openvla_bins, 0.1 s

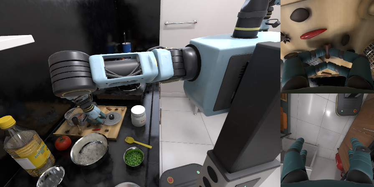R 658 -285 756, 5 84 53, -97 16 -16, 112, tips 19 -66 131, 19 66 131, -19 66 131, -19 -66 131. L -242 164 742, 13 68 72, -95 -12 27, 5, tips 19 10 109, 19 -11 108, -19 -6 108, -19 6 108. Base. Camera 535, -5 -84 -54

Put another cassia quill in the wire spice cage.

128 128 128 128 128 128 255 128 128 128 128 128 128 128 128 128 128 128 128 128 126 127 128 128 128 0 128 128 128 128 128 128 128 128 128 128 128 128 128 128 128
